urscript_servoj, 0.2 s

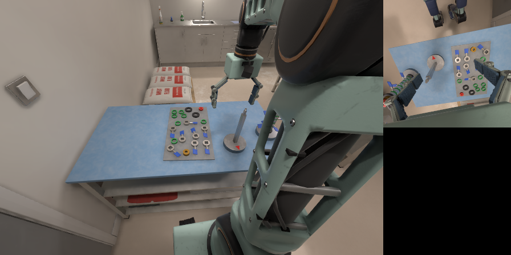R joints -11 5 -27 98 2 78 -17, 427 -103 352, 0 0 -100, 0 100 0, 138. Torso joints 341. Base. Camera 0 122 681, 70 -10 -71, -15 -99 0
servoj([-0.1873, 0.0834, -0.4688, 1.7094, 0.0386, 1.3575, -0.2883])
rq_move(0)
set_torso([0.341])
set_base([0.000, 0.000, 0.0000])

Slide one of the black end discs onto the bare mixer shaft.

servoj([-0.1855, 0.0843, -0.4700, 1.7087, 0.0400, 1.3576, -0.2916])
set_base([0.011, 0.033, 0.0001])
